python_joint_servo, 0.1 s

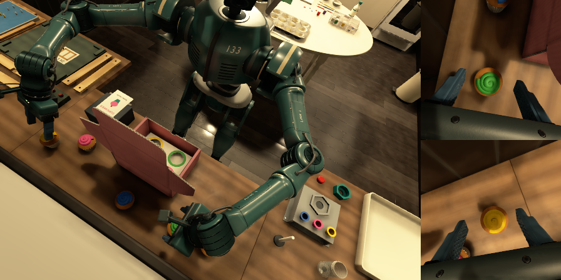R joints 82 54 -76 89 -111 78 41, 592 -326 95, 43 -4 -90, -11 -99 -1, 75. L joints 86 35 -80 60 -75 84 -64, 596 192 90, 0 -42 -91, -100 -2 0, 75. Torso joints 396. Base. Camera 677 237 715, -51 -14 -85, -51 85 16
right.servo_j([1.426, 0.945, -1.326, 1.557, -1.942, 1.355, 0.722])
right.gripper.move(0.075)
left.servo_j([1.497, 0.605, -1.391, 1.056, -1.300, 1.468, -1.113])
left.gripper.move(0.075)
torso.move(0.396)
base.move(0.000, 0.000, 0.000)

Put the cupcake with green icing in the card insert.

right.servo_j([1.418, 0.945, -1.328, 1.558, -1.947, 1.346, 0.725])
left.servo_j([1.490, 0.606, -1.393, 1.057, -1.303, 1.461, -1.116])
